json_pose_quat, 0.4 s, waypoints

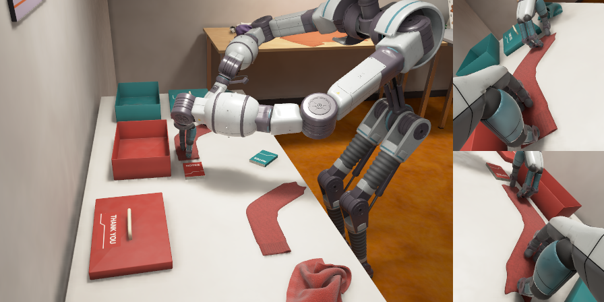R 656 -241 25, 1 0 -100, 90 43 1, 45, tips 21 26 153, 30 90 154, 5 91 155. L 833 -6 27, 1 -2 -100, 13 99 -2, 41, tips 21 -28 154, 30 -88 155, 6 -89 155. Base. Camera 1166 1404 789, -29 -83 -47, -95 32 2
{"right": {"position": [0.656, -0.241, 0.025], "rotation": [0.002, 0.534, 0.845, 0.004], "gripper": 0.045, "thumb": [0.021, 0.026, 0.153], "index": [0.030, 0.090, 0.154], "middle": [0.005, 0.091, 0.155]}, "left": {"position": [0.833, -0.006, 0.027], "rotation": [0.005, 0.063, 0.998, -0.011], "gripper": 0.041, "thumb": [0.021, -0.028, 0.154], "index": [0.030, -0.088, 0.155], "middle": [0.006, -0.089, 0.155]}, "base": [0.000, 0.000, 0.000]}

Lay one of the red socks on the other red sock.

{"right": {"position": [0.656, -0.241, 0.019], "middle": [0.005, 0.090, 0.155]}, "left": {"position": [0.833, -0.006, 0.021]}}
